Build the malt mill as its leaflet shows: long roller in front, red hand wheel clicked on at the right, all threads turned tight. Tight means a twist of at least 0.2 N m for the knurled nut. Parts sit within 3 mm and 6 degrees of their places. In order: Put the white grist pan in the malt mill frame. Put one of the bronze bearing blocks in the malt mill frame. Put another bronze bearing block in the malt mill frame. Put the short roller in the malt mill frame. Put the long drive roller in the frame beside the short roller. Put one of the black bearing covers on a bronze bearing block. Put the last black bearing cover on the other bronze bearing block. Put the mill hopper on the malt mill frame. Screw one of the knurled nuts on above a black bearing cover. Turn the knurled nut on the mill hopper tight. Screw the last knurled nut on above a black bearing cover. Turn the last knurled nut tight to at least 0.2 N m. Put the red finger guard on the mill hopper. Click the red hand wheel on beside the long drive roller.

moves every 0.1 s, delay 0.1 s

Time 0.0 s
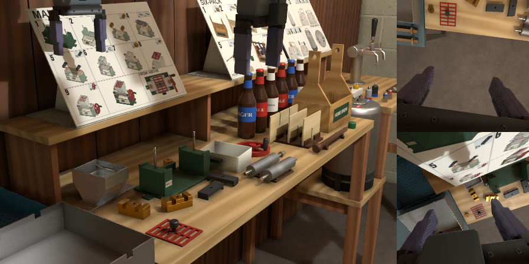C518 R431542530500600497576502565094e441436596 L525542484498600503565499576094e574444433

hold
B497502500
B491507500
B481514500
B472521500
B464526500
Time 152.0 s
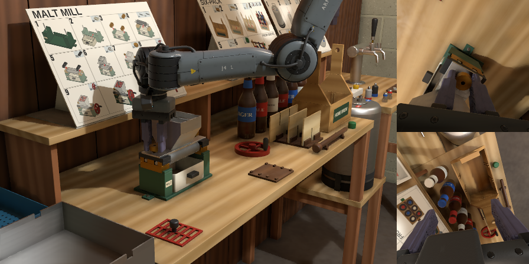C518 R610542711497600500565502424094e676436701 L471603538500600500411500546026e550543527

L500500500500553500500e501501499
L500500500500552500500e500500500
L499500500500552500500e501500499
L499500500500553500500e501501500
L499500500500553500500e499500499
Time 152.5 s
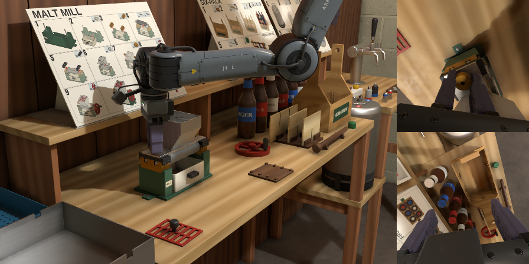C518 R610542711497600500565502424094e676436701 L471603538500600500492500600026e550543527

L499500501500553500500e499500500
L499500501500553500500e497499499
L499500501500549500500e495498498
L499500501500531500500
hold
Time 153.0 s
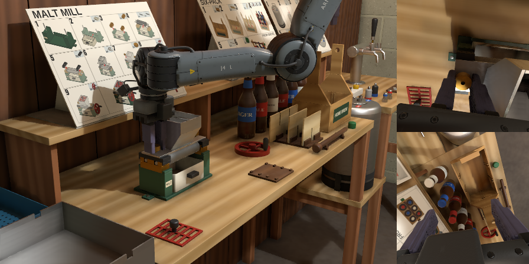C518 R610542711497600500565502424094e676436701 L471603538500600500570500571026e549543527

hold
L499500501500500500510
L499500501500500500507
hold
hold
hold
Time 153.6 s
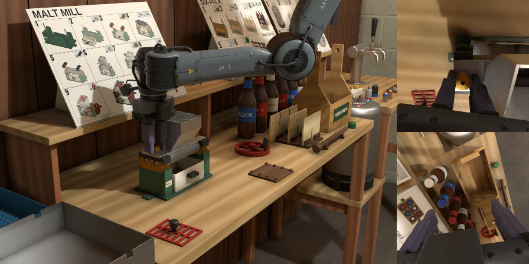C518 R610542711497600500565502424094e676436701 L471603538500600500572500569033e548542527

hold
L500500500500496500500
L500500500500478500500
L500500500500458500500
L501500500500450501500
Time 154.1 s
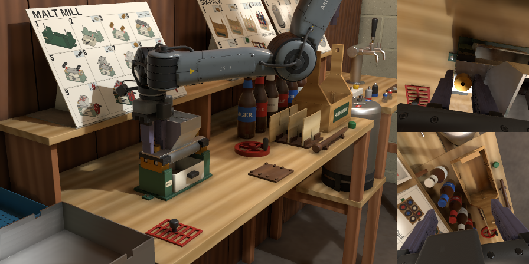C518 R610542712497600500565502424094e676436701 L470603538500600500545500589033e550543527

L501500500500449501500
L500500500500449500500
L500500500500448500500
L500500500500449500500
L501500500500449500500
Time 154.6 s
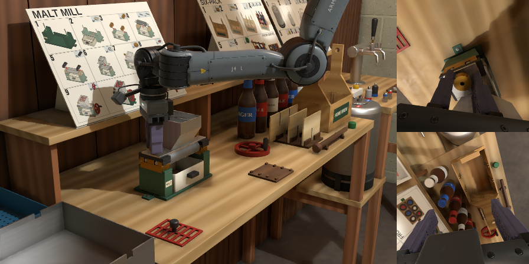C518 R610542711497600500565502424094e676436701 L471603538500600500451500587033e557546528

L500499500499449500500
L500500500499449500500
L500500500500449500500
L500500500500449500500
L500500500499449500500
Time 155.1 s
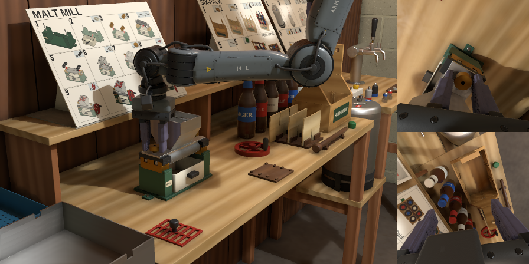C518 R610542711497600500565502424094e676436701 L471603538500600500400500508033e560546528

L500500500499449500500
L500500500500449500500
L500500500500449500500
L500499500500449500500
L500500500500449500500
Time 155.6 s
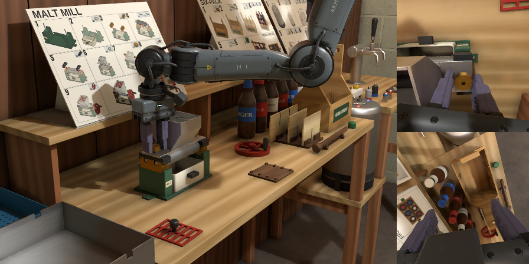C518 R610542711497600500565502424094e676436701 L471602538501600500438500421033e560546527

L500500500500449500500
L500500501499449500500
L500500501499449500500
L500500500500449500500
L499499500500449500500e488497503
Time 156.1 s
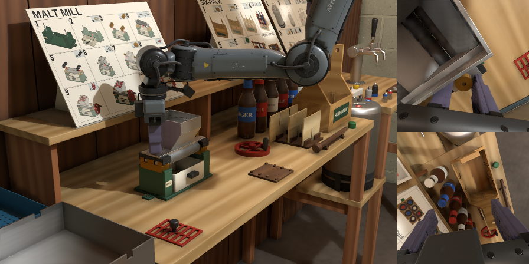C518 R610542712497600500565502424094e676436701 L471603539500600500531500405033e558546527

L499499500500449500500
L499500500500449500500
L501501500500449499500
L500500500500449500500
L499499500500449500500e491497503
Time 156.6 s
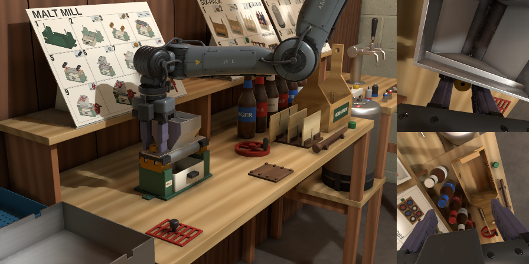C518 R610542711497600500565502424094e676436701 L470602539500600501596500473033e552544530

L500500500500449499500e495498501
L500500499500449500500e499499500
L500500499500449500500e501500500
L500500500500449500500e500500499
L500500500500449500500e501500499
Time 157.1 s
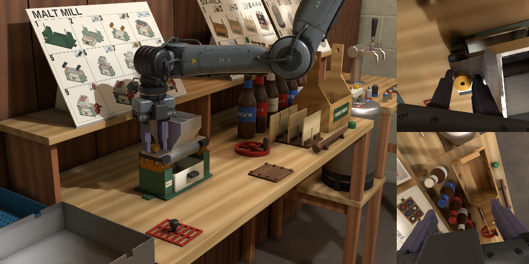C518 R610542711497600500565502424094e676436701 L471602538500600501576500565033e550543530

L500500500500448500500e500500499
L501500500500448500500e500500499
L500499500500452500500e500499499
L500500500500470500500
hold
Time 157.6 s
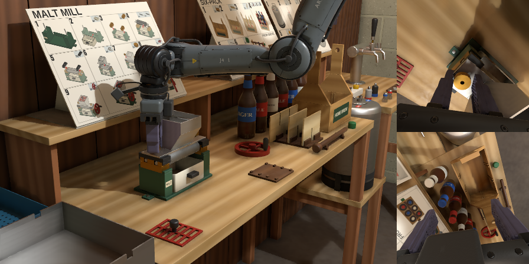C518 R610542711497600500565502424094e676436701 L471602538499600500502500600033e550543530

hold
hold
L500500499500500500467
hold
hold
hold
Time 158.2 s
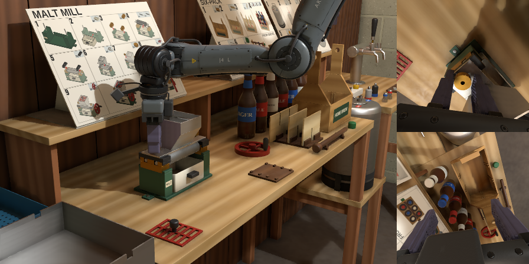C518 R610542711497600500565502424094e676436701 L471602538499600500501500600027e550543530

hold
hold
L500500501500504500500
L500500501500523500500
L500500501500542500500
L500500501500551500500
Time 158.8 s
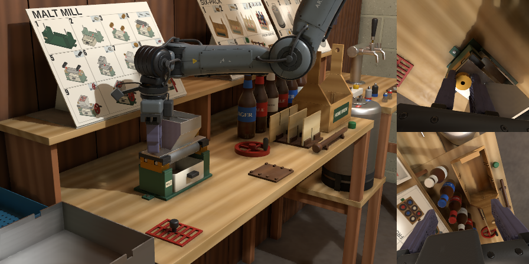C518 R610542711497600500565502424094e676436701 L471602538499600500524500597026e552544529

L500500501500553500500
L500500501500553500500
L500500501500552500500
L500500501500553500500
L500500501500553500500
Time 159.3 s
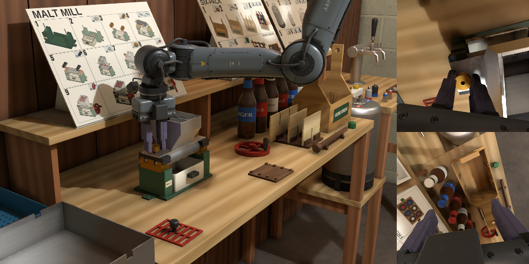C518 R610542711497600500565502424094e676436701 L471602538500600501595500532026e558546528

L500500501500552500500
L500500501500552500500
L500500501500553500500
L500500501500553500500
L500500501500552500500
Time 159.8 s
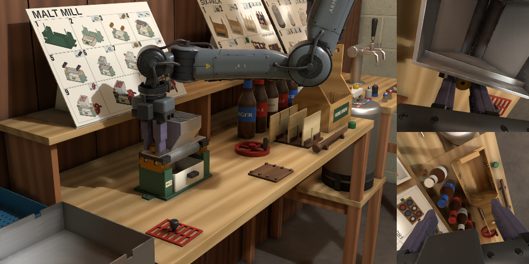C518 R610542711497600500565502424094e676436701 L471602538501600500577500437026e560547527

L500500501500552500500
L500500501500553500500
L500500501500553500500
L500500501500552500500
L500500501500552500500
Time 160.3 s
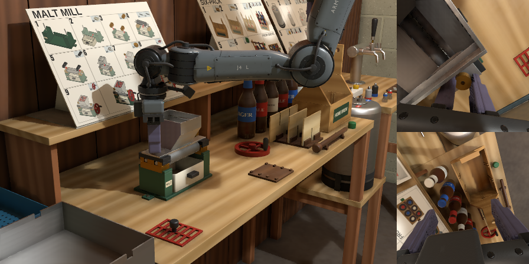C518 R610542711497600500565502424094e676436701 L471602538501600500488500401026e560546528

L500500501500553500500
L500500501501553500500
L500500501501552500500
L500500501500552500500e488496501
L500500501500552500500
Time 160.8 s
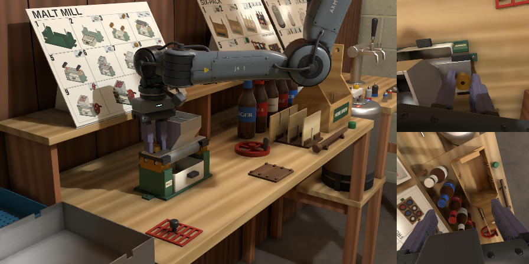C518 R610542711497600500565502424094e676436701 L471602538500600499410500457026e556545528

L500500501500553500500
L500500501500553500500
L500500501500552500500
L500500501500552500500e493497498
L500500501500553500500e499499500
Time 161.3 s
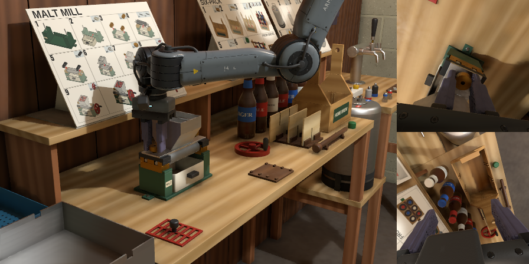C518 R610542711497600500565502424094e676436701 L471602538500600500416500553026e550543527

L500500501500553500500e500500500
L500500501500552500500e501500501
L500500501500552500500e501500501
L500500501500552500500e500500501
L500500501500553500500e499500500
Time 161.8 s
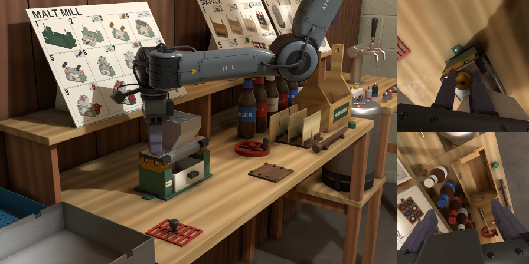C518 R610542711497600500565502424094e676436701 L471602538499600500500500600026e550543527

L500500501500553500500e497499499
L500500501500552500500e495498498
L500500501500549500500e494497498
L500500501500530500500
L500500501500510500500
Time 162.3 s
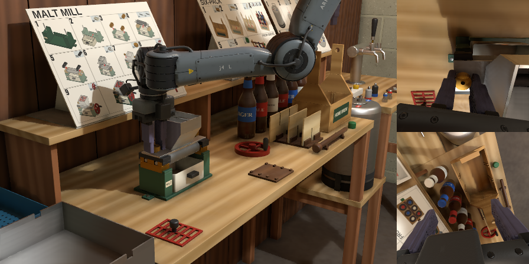C518 R610542711497600500565502424094e676436701 L471603538500600501581500559026e548542526

hold
hold
L500500501500499500510
L500500501500499500507
hold
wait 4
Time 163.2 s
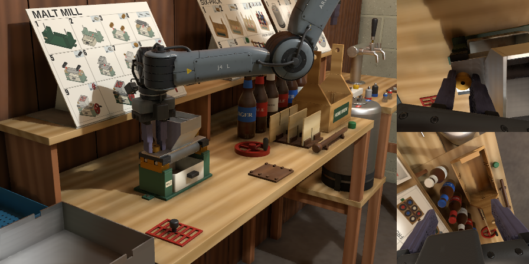C518 R610542711497600500565502424094e676436701 L471603538500600501583500555032e547542526

hold
L499500499500488500500
L499500499500467500500
L501500500500453500500
L501500500500449500500
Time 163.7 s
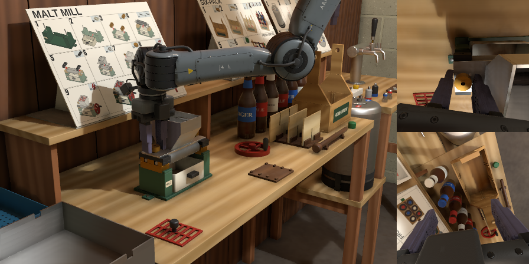C518 R610542711497600500565502424094e676436701 L470602538500600501561500579033e551543528

L500500499499449500500
L500500500499449500500
L501500500500449501500
L501500500500449501500
L500500500500449500500
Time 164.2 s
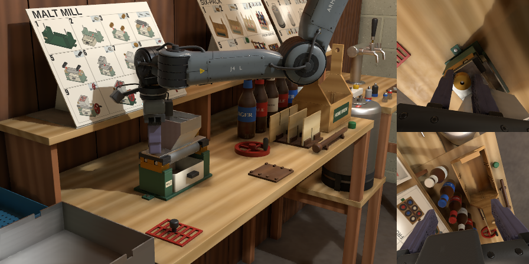C518 R610542712497600500565502424094e676436701 L471602538499600500467500595033e557546528

L500500500500449500500
L500500500499449500500
L500500500499449500500
L500500500500449500500
L500500500500449500500
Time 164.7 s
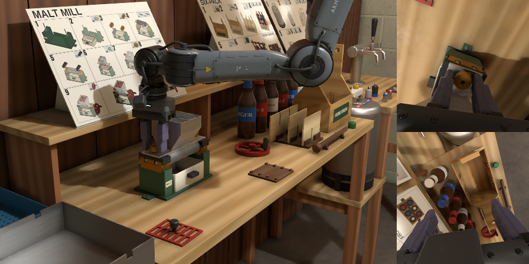C518 R610542712497600500565502424094e676436701 L471602538500600499403500525033e560546528

L500500500500449500500
L500500500500449500500
L500500500500449500500
L500500500499449500500
L500500500499449500500
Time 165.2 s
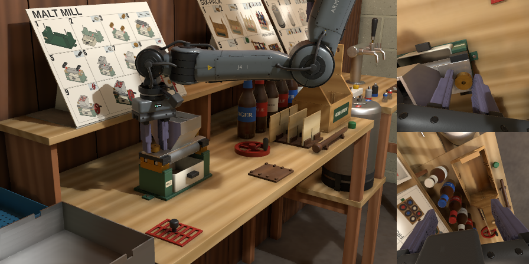C518 R610542712497600500565502424094e676436701 L471603538500600500425500434033e560546527

L500500500500449500500
L500500501500449500500
L500500501500449500500
L500500500500449500500
L499500500500450500500e488497502
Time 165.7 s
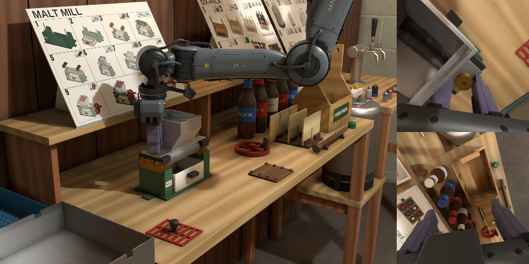C518 R610542711497600500565502424094e676436701 L471603539500600500514500401033e558546527

L499500500500449500500
L500499500500449500500
L501500500500449499500
L500500500500449500500
L499500500500449500500
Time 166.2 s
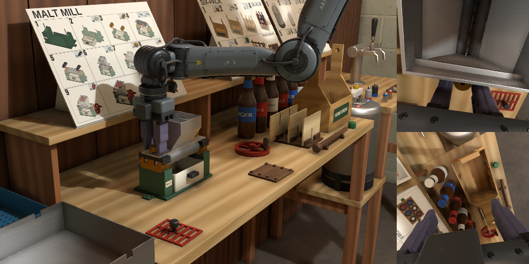C518 R610542711497600500565502424094e676436701 L471603539500600501590500456033e552544530

L500500499500449499500e495498502
L499499500500449500500e500500499
L501501499499449500500e501500499
L500500500500461500500e501500499
L499500500500481500500
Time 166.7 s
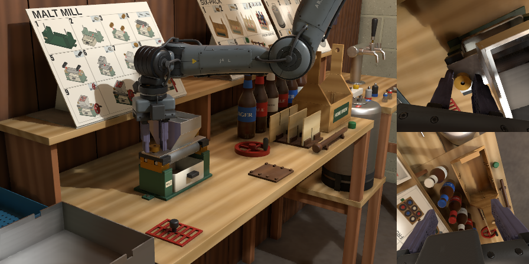C518 R610542712497600500565502424094e676436701 L471603538500600500588500548033e551543530

L500500500
hold
hold
L500500500500501500467
L500500500
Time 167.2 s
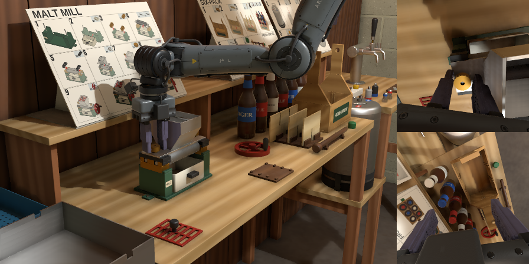C518 R610542711497600500565502424094e676436701 L470602538499600500583500556033e550543530

hold
hold
hold
hold
L500500500500512500500
L500500500500533500500
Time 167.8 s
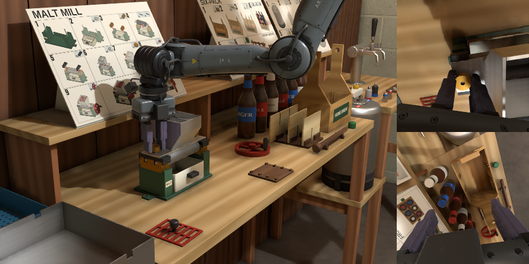C518 R610542711497600500565502424094e676436701 L470602538499600500584500554026e551544530

L500500500500548500500
L500500500500552500500
L500500500500553500500
L500500500500553500500
L500500500500553500500
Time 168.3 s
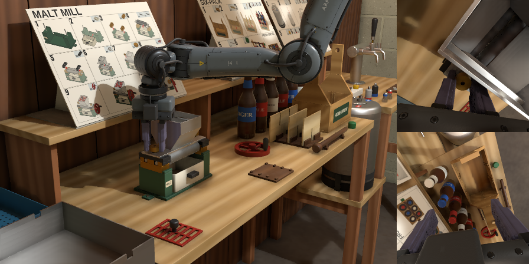C518 R610542711497600500565502424094e676436701 L471602538500600501594500466026e557546528

L500500500500553500500
L499500500500552500500
L499500501500552500500
L499500501500552500500
L499500501500553500500
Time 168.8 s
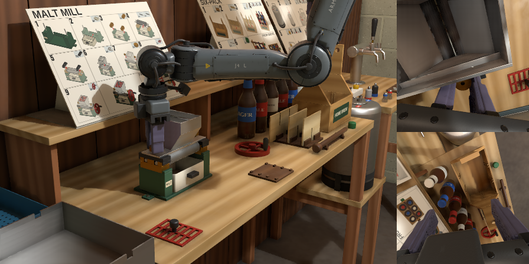C518 R610542711497600500565502424094e676436701 L471603538501600500522500402026e560547527

L499500501500553500500
L499500501500552500500
L499500501500552500500
L499500501500552500500
L499500502500553500500
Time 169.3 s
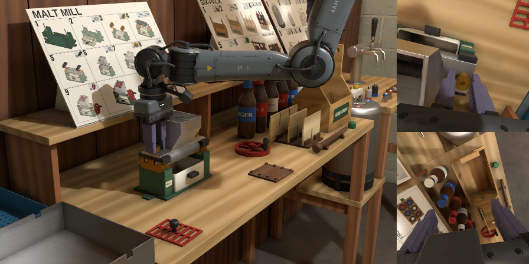C518 R610542711497600500565502424094e676436701 L471603538501600499430500429026e560547528

L500500502500553500500
L500500502500552500500
L500500502501552500500
L500500502501553500500
L500500502500553500500
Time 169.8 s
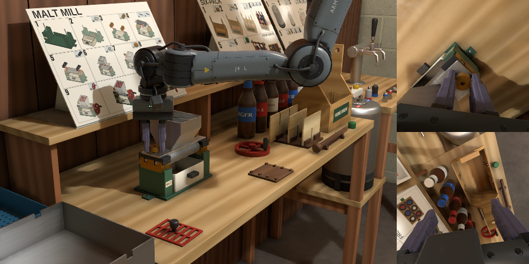C518 R610542711497600500565502424094e676436701 L471603538500600499402500521026e557546528

L500500502500552500500
L500500502500552500500
L500500501500553500500
L501500501500553500500
L501500501500552500500e491497499
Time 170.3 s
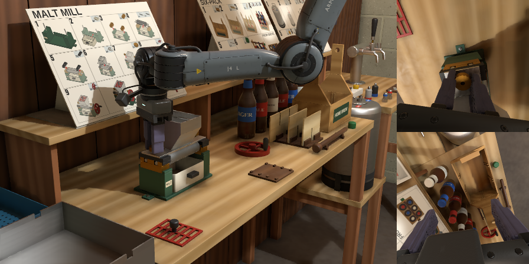C518 R610542711497600500565502424094e676436701 L470603538499600500466500594026e551544527

L501500501500552499500e496498500
L500500501500552499500e498499501
L500500501500553500500e496499500
L501500501500553500500e493498499
L500500501500552500500e493497497
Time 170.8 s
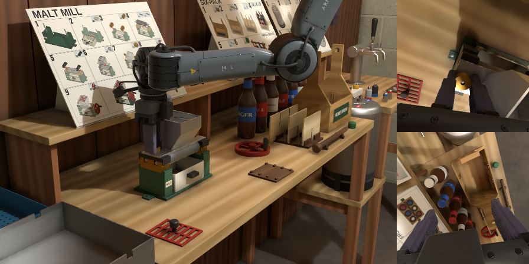C518 R610542711497600500565502424094e676436701 L470603538499600500561500579026e548543527

L500500500500540500500
L500500500500519500500
L500500500500505500500
hold
hold
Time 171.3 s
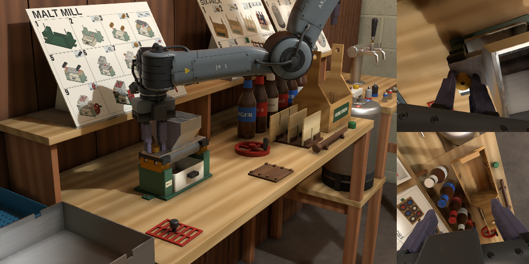C518 R610542711497600500565502424094e676436701 L471603538500600500590500543026e546542526

L500500500500500500510
L500500500500500500507
hold
hold
L500500500500488500500
L500500500500467500500
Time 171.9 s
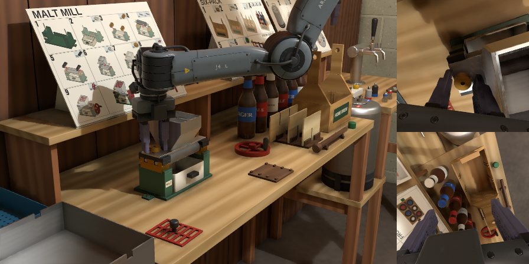C518 R610542711497600500565502424094e676436701 L470603538500600500587500549033e547542526

L500500500500453500500
L500500500500449500500
L500500500500449500500
L501500500500449500500
L501500500500449500500
